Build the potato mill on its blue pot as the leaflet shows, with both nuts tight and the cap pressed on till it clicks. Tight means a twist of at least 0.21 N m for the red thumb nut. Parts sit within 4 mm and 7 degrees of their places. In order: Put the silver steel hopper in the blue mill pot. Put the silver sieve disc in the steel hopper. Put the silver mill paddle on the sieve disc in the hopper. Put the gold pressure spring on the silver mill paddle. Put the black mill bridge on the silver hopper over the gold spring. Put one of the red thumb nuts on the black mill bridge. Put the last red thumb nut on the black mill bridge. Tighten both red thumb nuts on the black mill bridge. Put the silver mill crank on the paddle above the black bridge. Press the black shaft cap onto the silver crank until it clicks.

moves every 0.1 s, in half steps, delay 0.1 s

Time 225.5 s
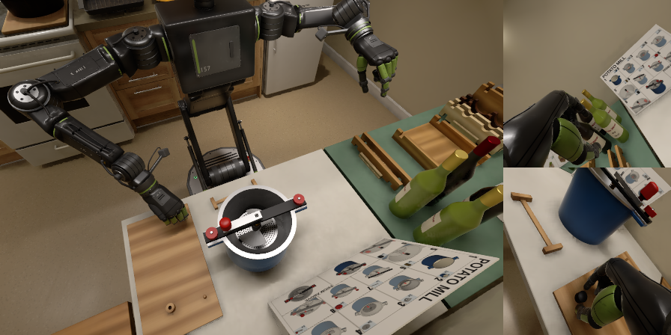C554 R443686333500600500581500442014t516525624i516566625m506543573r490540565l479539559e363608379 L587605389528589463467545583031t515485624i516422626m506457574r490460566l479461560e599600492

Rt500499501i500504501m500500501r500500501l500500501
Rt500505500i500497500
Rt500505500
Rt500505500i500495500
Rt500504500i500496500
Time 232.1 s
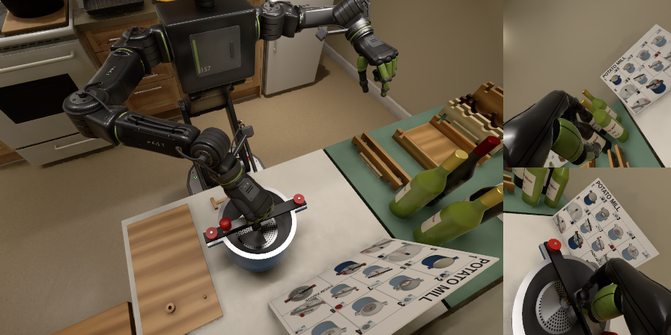C554 R506644314499600500581501441005t516533624i515561625m507545563r490543556l478542551e415595355 L588605390528589463467545583031t515485624i516422626m506457574r490460566l479461560e598600493

R496508502
R496512502
R496514502502500500500e500502500
R496516502e500502500
R496518500e500506500
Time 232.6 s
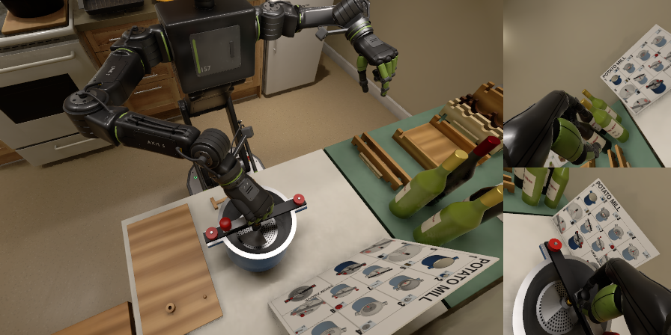C554 R506645314500600500581500441005t516533624i515561625m507545563r490543556l478542551e415595355 L588605390528588463467545583031t515485624i516422626m506457574r490460566l479461560e599600493

Re500508500
R498500500500500500500
hold
hold
R496500504
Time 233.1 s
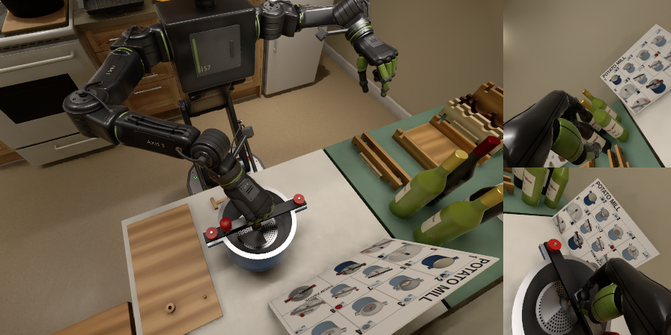C554 R506645314500600500581500441005t516533624i515561625m507545563r490543556l478542551e415595355 L588606389528589463467545583031t515485624i516422626m506457574r490460566l479461560e599600493

hold
hold
Rt501511497i502489497
R496500502502500502500t501505499i501495499
Rt500499500i500501500
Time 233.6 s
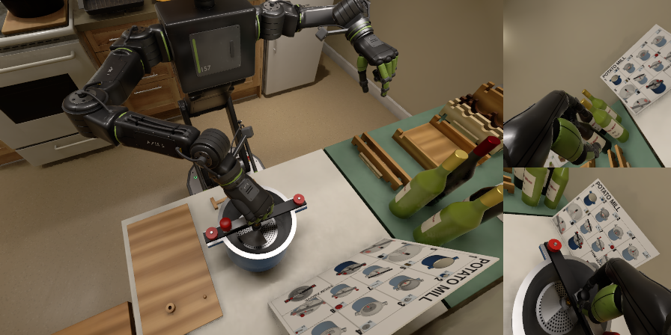C554 R506645314499600500581500441006t516532624i516561625m507545563r490543556l478542551e415595355 L588605390528588463467545583031t515485624i516422626m506457574r490460566l479461560e598600493

Rt500497500i500502500
Rt500496500i500504500
Rt500490500i500510500m500500502r500498502l500499501
Ri499511500m500499507r500498506l501498505
Rt499494500m500500506r500500505l500498504
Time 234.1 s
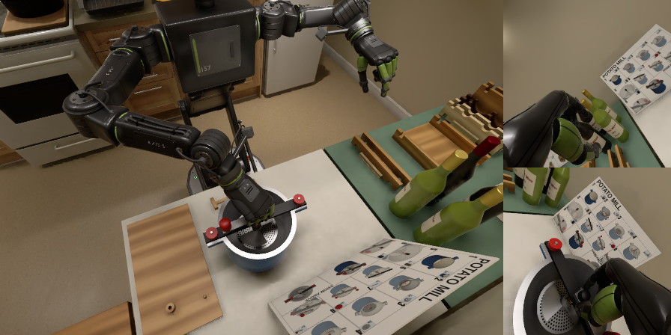C554 R506645314499600501581501441020t516523624i515571625m507544566r490541558l478541552e415595355 L588605390528589463467545583031t515485624i516422626m506457574r490460566l479461560e598600493

Ri500502500m500500506r500499503l501498504
Ri500499500m500499505r500500502l501498503
Rr500500502l501499503
R498492500r500500502
R498482502m500500501r500500502
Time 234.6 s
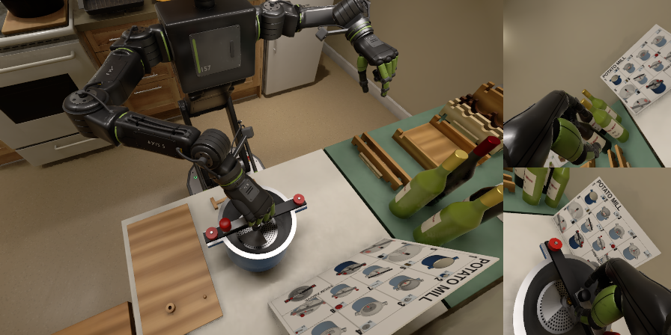C554 R505645314499600500581501441022t515521624i515573625m507543573r490541563l479538558e415595355 L588605390528589463467545583031t515485624i516422626m506457574r490460566l479461560e598600493

R490466499496500498500r500500502l500500501
R481452492491502495500r500500502
R464446482481508490500l500501501
R447442474474510485500t500498500i500502500
R428440465468514480500t500495500i500505500
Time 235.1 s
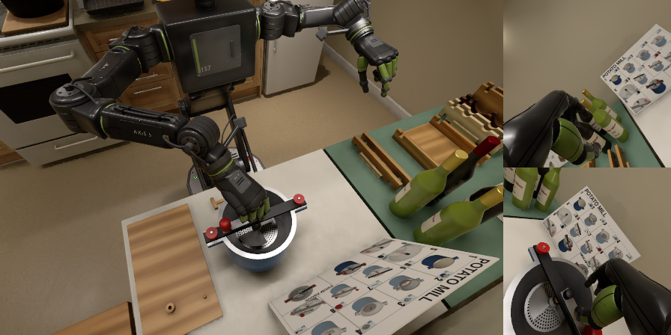C554 R499633310506599487578488438023t515520624i515573625m507543574r490541566l479539559e405591356 L588606390528589463467545583031t515485624i516422626m506457574r490460566l479461560e598600493

R418444462466516480500t500498500i500502500e413496524
R411446465470518482500t500491500i500508500e416498528
R409448471477518487500t500498500i500502500e424498531
R409450485485520492500t500493500i500507500
R407450499491520495500i500504500
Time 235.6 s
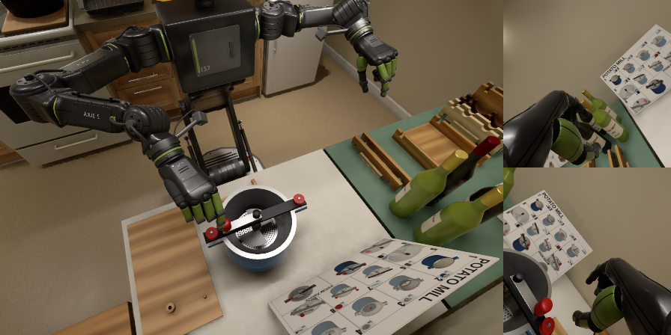C554 R476618300514591462563462433033t515513624i515581626m507543574r490541566l479539559e383591364 L588605390528589463467545583031t515485624i516422626m506457574r490460566l479461560e598600493

R407456519495522495500
R409462538498522496500
R415468554500520498500
R418474567502520498500
R427482572500518496500
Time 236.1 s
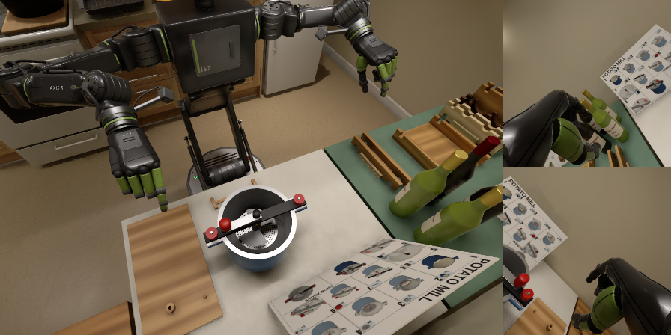C554 R452608311510590457548458423039t515510624i515584625m507543574r490541566l479539559e366592377 L587605390528588463467545583031t515485624i516422626m506457574r490460566l479461560e598600493

R437486571498516496500
R455490559498512498500
R471494541500508498500
R485496520
hold
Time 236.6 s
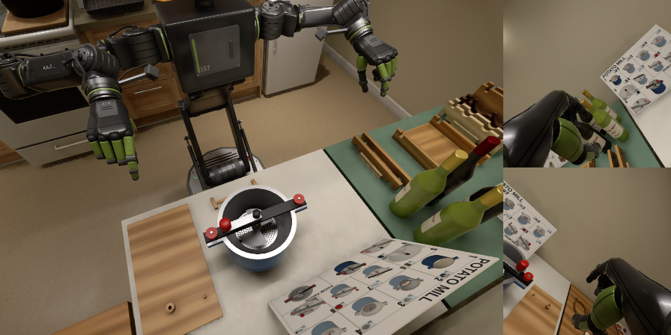C554 R441606324509589455539455419039t515509624i515584625m507543574r490541566l479539559e357594386 L587605390528588463467545583031t515485624i516422626m506457574r490460566l479461560e599600492

R500500502
R500500502
hold
hold
hold
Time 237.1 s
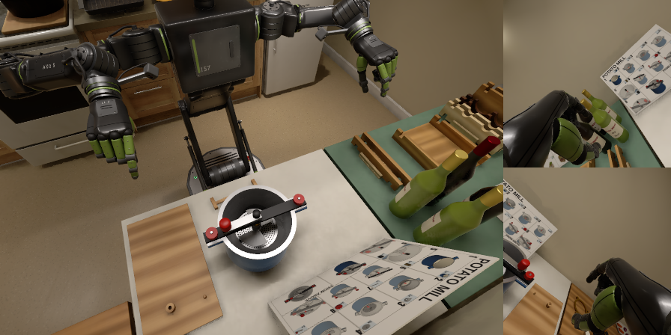C554 R441606324509589455539456419039t515509624i515584625m507543574r490541566l479539559e357594387 L587605390528588463467545583031t515485624i516422626m506457574r490460566l479461560e599600492

hold
hold
hold
hold
hold
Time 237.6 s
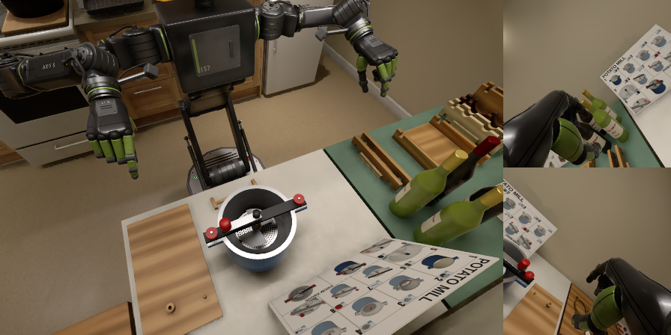C554 R441606324509589455539456419039t515509624i515584625m507543574r490541566l479539559e357594387 L587605389528588463467545583031t515485624i516422626m506457574r490460566l479461560e599600492

done
